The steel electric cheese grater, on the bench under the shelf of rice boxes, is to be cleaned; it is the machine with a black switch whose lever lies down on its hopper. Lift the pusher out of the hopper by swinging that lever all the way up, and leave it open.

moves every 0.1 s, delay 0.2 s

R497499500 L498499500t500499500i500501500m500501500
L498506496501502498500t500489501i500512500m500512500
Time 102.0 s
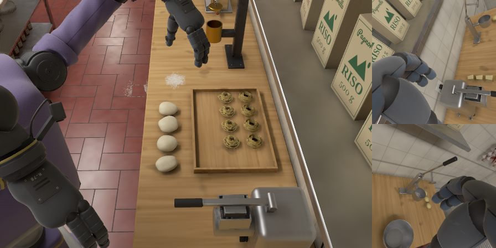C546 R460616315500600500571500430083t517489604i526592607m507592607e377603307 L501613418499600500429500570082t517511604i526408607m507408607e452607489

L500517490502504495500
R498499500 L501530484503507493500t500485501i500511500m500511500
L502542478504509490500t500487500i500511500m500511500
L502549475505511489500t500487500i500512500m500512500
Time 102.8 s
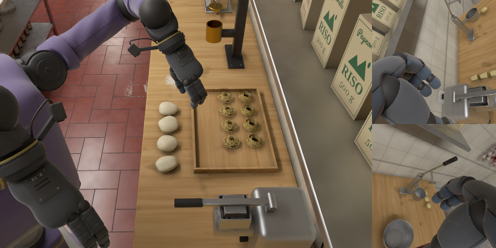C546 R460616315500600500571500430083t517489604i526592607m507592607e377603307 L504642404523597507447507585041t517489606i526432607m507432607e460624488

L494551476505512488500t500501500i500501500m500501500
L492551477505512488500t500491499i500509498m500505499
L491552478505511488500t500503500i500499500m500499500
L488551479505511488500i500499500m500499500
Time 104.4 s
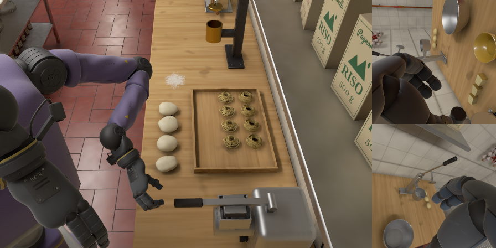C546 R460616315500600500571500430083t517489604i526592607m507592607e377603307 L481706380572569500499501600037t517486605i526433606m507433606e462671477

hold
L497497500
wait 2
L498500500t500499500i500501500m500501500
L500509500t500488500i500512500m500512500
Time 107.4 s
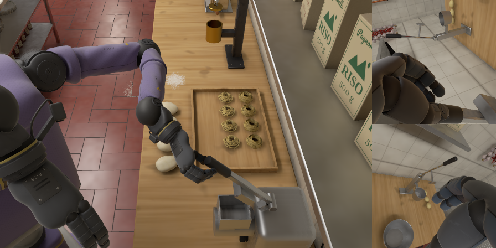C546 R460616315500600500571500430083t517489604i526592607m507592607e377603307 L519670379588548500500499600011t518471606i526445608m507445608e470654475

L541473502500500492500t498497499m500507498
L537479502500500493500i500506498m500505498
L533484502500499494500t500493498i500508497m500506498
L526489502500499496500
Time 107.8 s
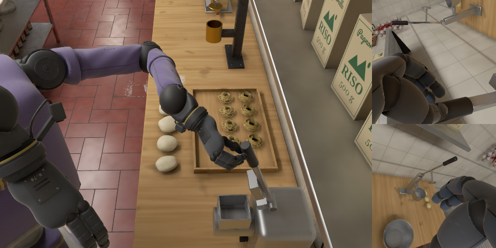C546 R460616315500600500571500430083t517489604i526592607m507592607e377603307 L538657380593538500500500600005t517469605i526448607m507448607e473655471

L520493502500500497500t500498499i500505498m500503499
L515496502
L510498501t499506502i500499500m500499500
L508498502500499499500t499506503
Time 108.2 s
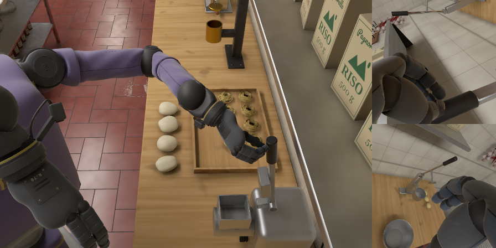C546 R459616315500600500571500430083t517489604i526592607m507592607e377603307 L545654379594535500500500600000t518465603i526450606m507450606e474655467

Lt497507503
Lt496506501
Lt497503500i500501500m500501500
L502501503t496505500i500498500m500497500
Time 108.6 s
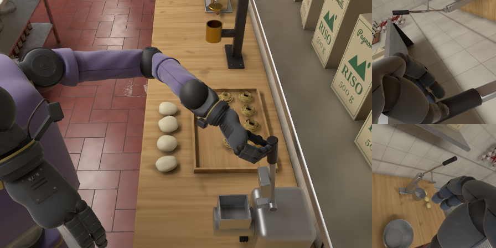C546 R459616314500600500571500430083t517489604i526592607m507592607e377603307 L546654379594534500500500600009t518472606i526448606m507448606e474656466

L494501503
L483501502t496507500i500495500m500493500
L467501500t500504499m500494500
L454500499i500495500
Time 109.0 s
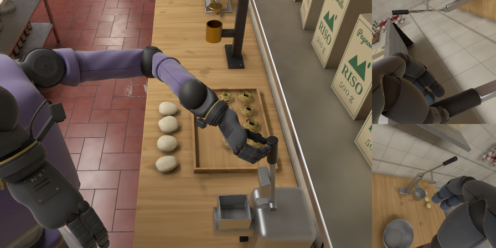C546 R460616315499600500571500430083t517489604i526592607m507592607e377603307 L542654380594534501499500600019t515478606i526444606m507444606e474655468

L447500499t502502500i500496500m500496500
L447500499t501504500i500495500m500495500
L455500499t501504500i500495500m500495500
L467499500i500497500m500497500
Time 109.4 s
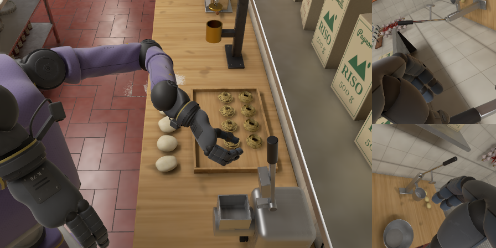C546 R459616315500600500571500430083t517489604i526592607m507592607e377603306 L523654380594534501499500600026t516480606i526439607m507439607e471653474

L482499500
hold
Lt500501500
hold
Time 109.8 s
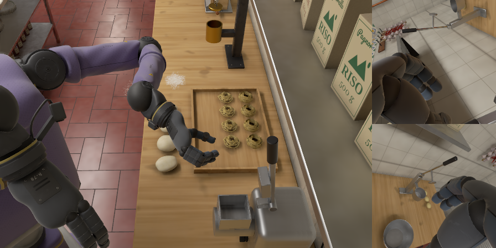C546 R460616315500600500571500430083t517489604i526592607m507592607e377603307 L515654380594534501499500600032t516484605i526436607m507436607e471652475

hold
hold
L497498500
L497498499
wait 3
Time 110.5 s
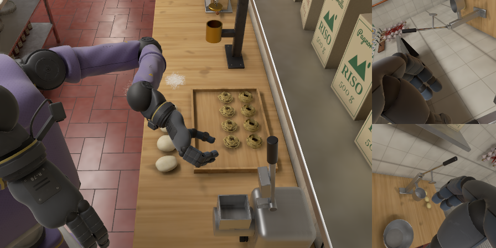C546 R460616315500600500571500430083t517489604i526592607m507592607e377603307 L515654379594534501499500600032t516484605i526436607m507436607e471653474

hold
hold
hold
hold
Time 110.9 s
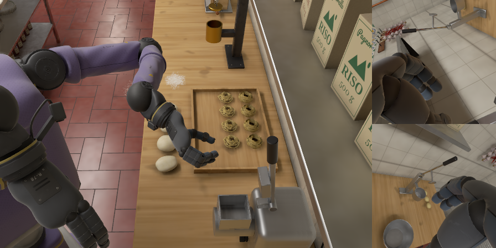C546 R460616315500600500571500430083t517489604i526592607m507592607e377603307 L515654379594534501499500600032t516484605i526436607m507436607e471653474

hold
hold
hold
hold
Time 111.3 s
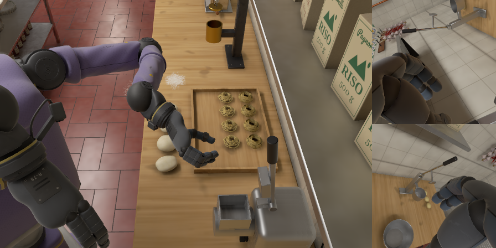C546 R460616315500600500571500430083t517489604i526592607m507592607e377603307 L515654379594534501499500600032t516484605i526436607m507436607e471653474

done
